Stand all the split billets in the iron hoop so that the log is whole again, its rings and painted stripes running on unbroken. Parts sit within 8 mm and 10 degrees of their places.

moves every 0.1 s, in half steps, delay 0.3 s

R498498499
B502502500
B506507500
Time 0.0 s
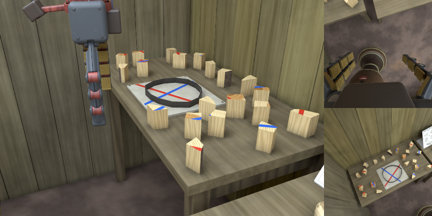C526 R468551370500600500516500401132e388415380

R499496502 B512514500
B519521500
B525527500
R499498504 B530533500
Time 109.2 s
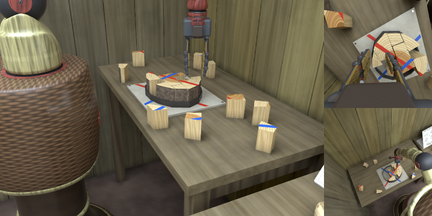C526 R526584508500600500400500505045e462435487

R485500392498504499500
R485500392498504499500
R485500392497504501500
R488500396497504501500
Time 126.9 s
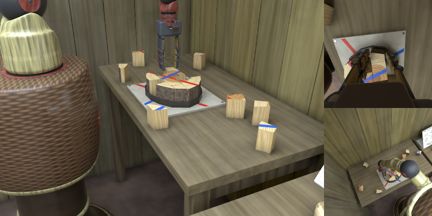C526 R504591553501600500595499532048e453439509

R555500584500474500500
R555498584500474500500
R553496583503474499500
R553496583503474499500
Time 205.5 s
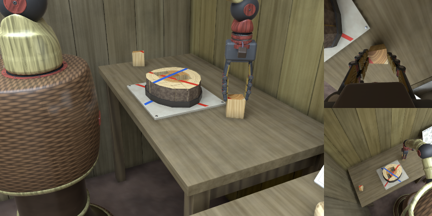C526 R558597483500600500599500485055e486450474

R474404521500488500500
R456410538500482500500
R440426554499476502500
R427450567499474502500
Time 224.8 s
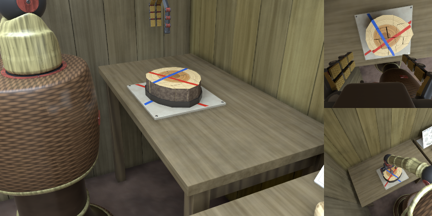C526 R496554537500600499529499404132e433416488

done
